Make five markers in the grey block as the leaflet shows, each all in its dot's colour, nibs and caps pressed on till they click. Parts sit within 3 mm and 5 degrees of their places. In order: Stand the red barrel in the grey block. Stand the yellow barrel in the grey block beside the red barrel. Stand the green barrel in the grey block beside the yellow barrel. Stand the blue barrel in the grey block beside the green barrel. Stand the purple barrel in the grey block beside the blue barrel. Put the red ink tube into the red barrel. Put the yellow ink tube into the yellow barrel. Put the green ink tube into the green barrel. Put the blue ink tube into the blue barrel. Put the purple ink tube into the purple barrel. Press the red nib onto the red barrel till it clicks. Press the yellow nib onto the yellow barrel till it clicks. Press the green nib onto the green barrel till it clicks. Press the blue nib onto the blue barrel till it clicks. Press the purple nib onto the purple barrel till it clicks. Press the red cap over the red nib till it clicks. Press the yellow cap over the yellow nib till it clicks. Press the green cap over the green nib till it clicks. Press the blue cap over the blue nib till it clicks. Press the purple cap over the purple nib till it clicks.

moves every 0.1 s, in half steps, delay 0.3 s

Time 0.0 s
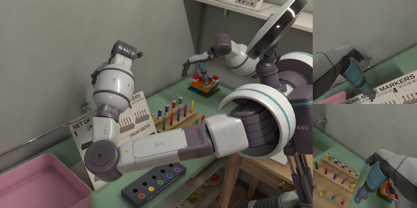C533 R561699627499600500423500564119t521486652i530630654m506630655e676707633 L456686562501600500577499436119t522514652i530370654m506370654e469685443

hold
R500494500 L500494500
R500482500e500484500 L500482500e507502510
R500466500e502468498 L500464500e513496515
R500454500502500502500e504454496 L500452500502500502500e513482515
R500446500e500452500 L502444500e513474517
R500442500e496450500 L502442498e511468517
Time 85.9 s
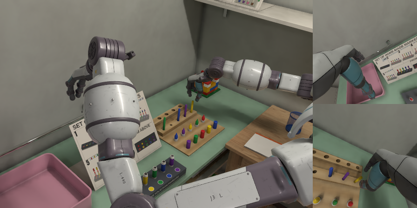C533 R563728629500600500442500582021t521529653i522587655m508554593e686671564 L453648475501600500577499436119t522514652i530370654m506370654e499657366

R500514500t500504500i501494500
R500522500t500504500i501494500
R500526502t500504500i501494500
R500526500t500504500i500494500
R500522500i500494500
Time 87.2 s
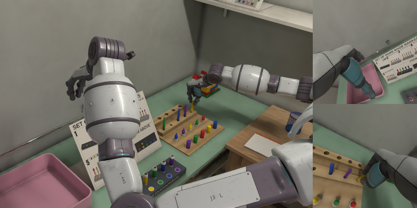C533 R563736629500600500442500582002t522540653i525570656m508554593e685674562 L453648475501600500577499436119t522514652i530370654m506370654e499657366

R500492500i502491497
R500482500m500500496
R500474500m500500496
R500470500i501491497m500500496
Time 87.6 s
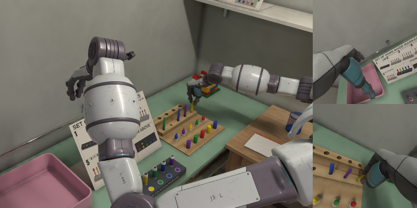C533 R563736629500600500442500582000t521541653i525569655m508554591e685674562 L453648475501600500577499436119t522514652i530370654m506370654e499657366

R500472500m500500496
R500478502
Rm500500496
R498496500
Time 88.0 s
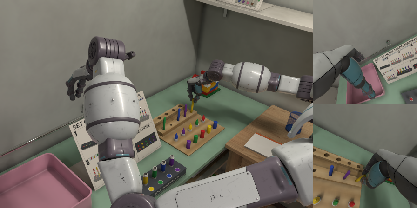C533 R563731629500600500442500582000t521541653i525568655m508554586e686672563 L453648475501600500577499436119t522514652i530370654m506370654e499657366

Rm500501497
hold
R500498500
R500486500m500501499
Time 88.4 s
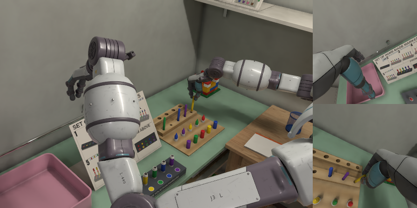C533 R563728629500600500442500582000t521541653i525568655m509554581e686672564 L453648475501600500577499436119t522514652i530370654m506370654e499657366

R498468496
R495446488e503478512
R490432475
R481426457500498498500
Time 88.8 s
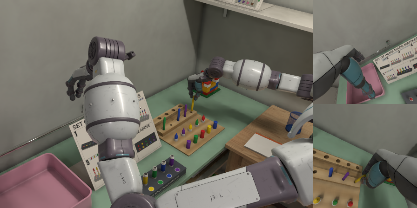C533 R563727629500600500442500582000t521541653i525568655m508555580e686671564 L453648475501600500577499436119t522514652i530370654m506370654e499657366

R474430438500496498500
R467440426500496500500
R463452420498494500500
R461464413498494498500e476500502
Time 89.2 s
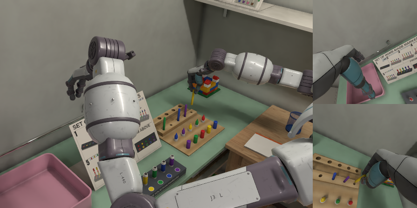C533 R560713624500600500442499581001t521541653i525568655m508556579e686667566 L453648475501600500577499436119t522514652i530370654m506370654e499657366

R462472409498492498500
R460480407498490500500
R458484407498490500500
R458488407500490498500
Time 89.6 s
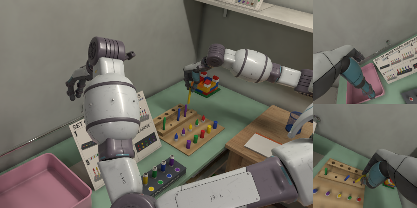C533 R553702607500600501439500579001t521541653i525568655m508556579e682667567 L453648475501600500577499436119t522514652i530370654m506370654e499657366

R458492405500490498500
R460496405498488500500e459512489
R460498405498488500500e459512489
R460502405498488498500e453516487
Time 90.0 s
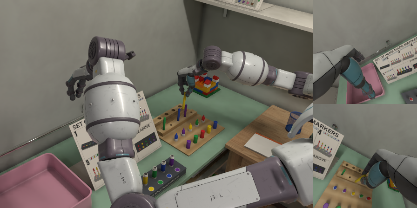C533 R544698586500600500433500574001t521541653i525568655m508556579e675670565 L453648475501600500577499436119t522514652i530370654m506370654e498657366

R460506405498488498500e449520483
R458504405500488500500e449520481
R458502405500488500500e447518479
R460508405498490498500e445518477
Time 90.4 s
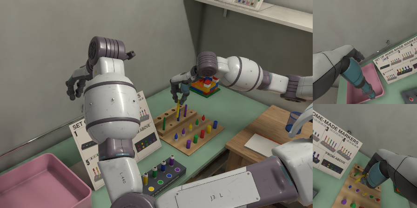C533 R535698565501600500427501568001t521541653i525568655m508556579e665673562 L453648475501600500577499436119t522514652i530370654m506370654e499657366

R460504405498490500500
R460506405498490500500
R460508405500492500500
R460508405500492500500
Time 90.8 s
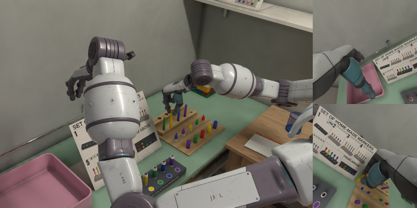C533 R526699544502600500421501562001t521541653i525568655m508556579e653677558 L453648475501600500577499436119t522514652i530370654m506370654e499657366

R460508405500492500500e438512466
R458510407e438510464
R460510407500496500500
R460512405
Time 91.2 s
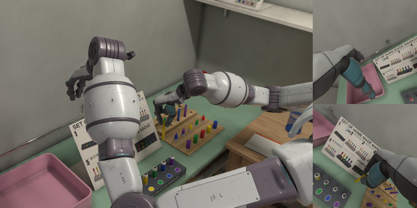C533 R517700524502600500417502556001t521541653i525568655m508556579e640682550 L453648475501600500577499436119t522514652i530370654m506370654e499657366

R460516407
R463518414e447512453
R469518426t502508498
R479520449
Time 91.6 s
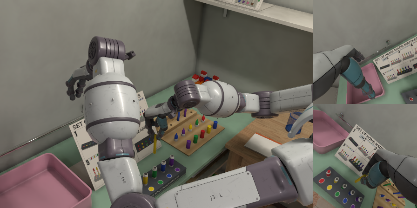C533 R508703503502600500416502554001t521541653i525568655m508556579e627685541 L453648475501600500577499436119t522514652i530370654m506370654e499657366

R490522473
R497514490
hold
hold
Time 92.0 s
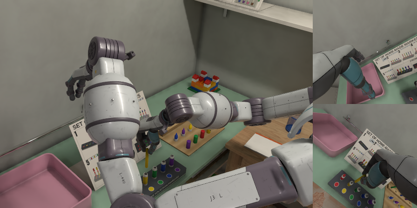C533 R501707487502600500416502554001t522541653i525568655m508556579e617687531 L453648475501600500577499436119t522514652i530370654m506370654e499657366

R500500500
R500502500
R500508500
R502514502
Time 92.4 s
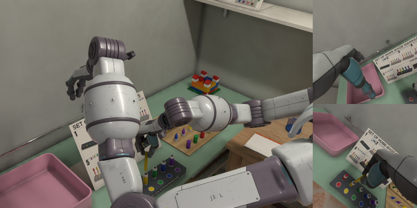C533 R501709486502600500416502554001t522541653i525568655m508556579e616688530 L453648475501600500577499436119t522514652i530370654m506370654e499657366

R502518502498500500500
R502518500
R502516500
R500514500
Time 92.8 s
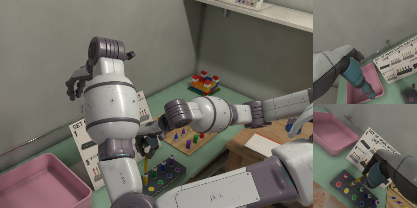C533 R501711486502600500416502554001t522541653i525568655m508556579e617689530 L453648475501600500577499436119t522514652i530370654m506370654e499657366

R500518500
R500524500
R500534500e510506501
R500544500
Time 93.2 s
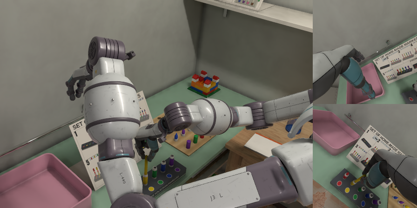C533 R501714486502600499416502554001t522541653i525568655m508556579e619690530 L453648475501600500577499436119t522514652i530370654m506370654e499657366

R500550500
R502552498
R500548498
R500544500
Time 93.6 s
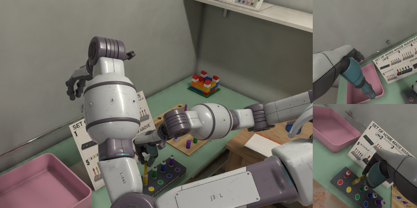C533 R501723486502600499416502554001t522541653i525568655m508556579e621692529 L453648475501600500577499436119t522514652i530370654m506370654e499657366

R500534500
R500522500e504502500
R500510500
R502504500
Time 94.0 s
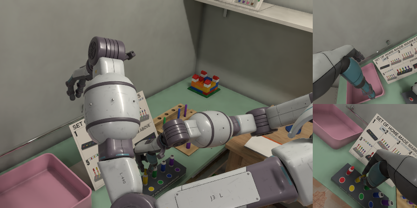C533 R501733486502600499416502554001t522541653i525568655m508556579e623696527 L453648475501600500577499436119t522514652i530370654m506370654e499657366

hold
hold
R500504500t502506499i501494498
R500506500t500502499i500498499
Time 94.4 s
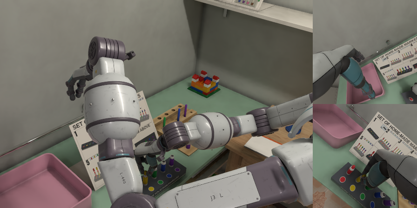C533 R501735486502600499416502554001t522541653i525568655m508556579e624696527 L453648475501600500577499436119t522514652i530370654m506370654e499657366

Rt500499500i500501500
R502502500
Rt500499500i500501500
R500498500t500499500i500501500
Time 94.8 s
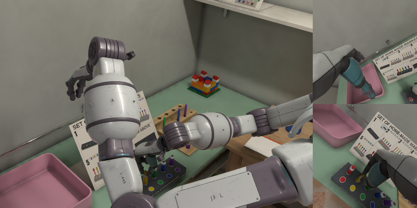C533 R501735486502600499416502554001t522540653i525569655m509556579e624696527 L453648475501600500577499436119t522514652i530370654m506370654e499657366

R500486500t500497500i499503500
R500472504t500493500i499509500m500499503
R504464524t500490500i498514499m500497505
R511464549500502500500t500489501i498514500m500499509
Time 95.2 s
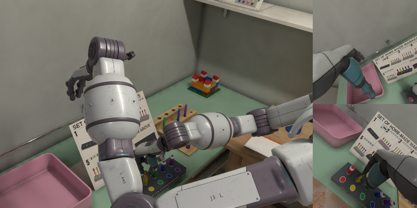C533 R501734486502600499416502554004t522539653i525571655m509556579e624696527 L453648475501600500577499436119t522514652i530370654m506370654e499657366

R517472579500506500500t500493500m500500506e527480544
R522482600500508500500t500498500m500500504e537478550
R523488608500510500500t500501500m500500503e543482547
R521490608500514500500t500502500e542484541
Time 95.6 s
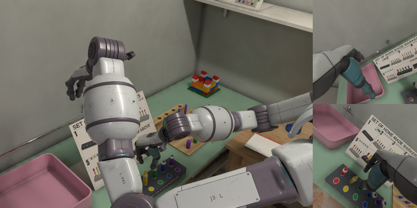C533 R502727493502600499416502555021t521528653i522585655m509553586e625694530 L453648474501600500577499436119t522514652i530370654m506370654e499657366

R521492606500516500500m500500503e540484537
R523492606502518500500m500500503e538486532
R523494606502520500500m500501502e536486530
R523494608502520502500m500501502e534484528
